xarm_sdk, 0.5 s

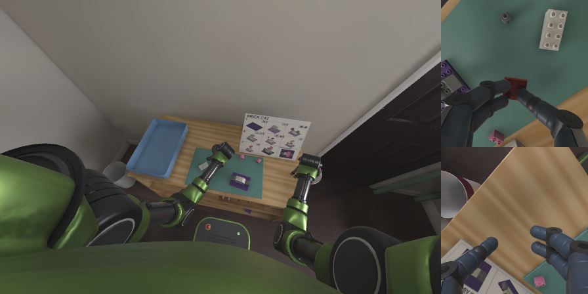R 520 -379 145, 0 0 -100, -77 64 0, 42, tips 0 -30 145, 12 29 146, -12 29 146. L 520 108 106, -2 0 -100, 71 71 -1, 8, tips 0 11 145, 12 -14 146, -12 -15 146. Base. Camera 100 12 984, 51 10 -85, 19 -98 0
right.set_servo_cartesian([520.2, -379.0, 145.0, 179.9, -0.1, -129.7])
right.set_gripper_position(281)
right.move_thumb(0.0, -30.1, 145.3)
right.move_index(11.5, 28.5, 146.4)
right.move_middle(-11.5, 28.8, 146.4)
left.set_servo_cartesian([519.6, 107.9, 105.6, -179.1, -0.5, 135.1])
left.set_gripper_position(57)
left.move_thumb(0.0, 11.2, 145.0)
left.move_index(11.5, -14.1, 146.0)
left.move_middle(-11.5, -14.5, 146.2)
base.move(0.0, 0.0, 0.0)

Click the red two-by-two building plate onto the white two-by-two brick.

right.set_servo_cartesian([520.4, -378.8, 145.0, 179.9, 0.0, -129.7])
right.set_gripper_position(279)
right.move_thumb(0.0, -30.0, 145.1)
right.move_index(11.5, 28.0, 146.3)
right.move_middle(-11.5, 28.7, 146.3)
left.set_servo_cartesian([450.9, -24.7, 105.5, -178.1, -0.4, 87.0])
left.set_gripper_position(0)
left.move_thumb(0.0, 3.4, 142.0)
left.move_index(11.5, -8.8, 144.0)
left.move_middle(-11.5, -9.1, 144.1)
base.move(0.1, 0.0, 0.0)
